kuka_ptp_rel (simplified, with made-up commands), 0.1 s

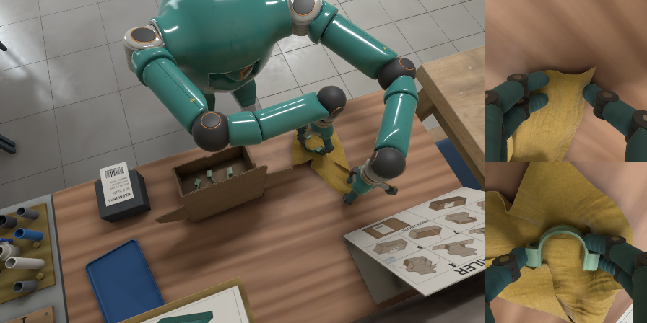R joints 130 16 -78 82 -85 87 71, 423 167 802, 3 2 -100, -92 -39 -3, 58, tips 0 -45 145, 12 24 145, -12 37 146. L joints 104 59 -56 81 -95 101 -5, 603 215 797, -2 0 -100, 64 -77 -1, 32, tips 0 25 146, 12 -24 147, -12 -25 147. Torso joints 306. Base. Camera 715 -180 1646, -33 13 -93, 33 94 1

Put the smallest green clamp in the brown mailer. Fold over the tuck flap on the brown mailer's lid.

R: GRIP(43.2)
L: GRIP(31.7)
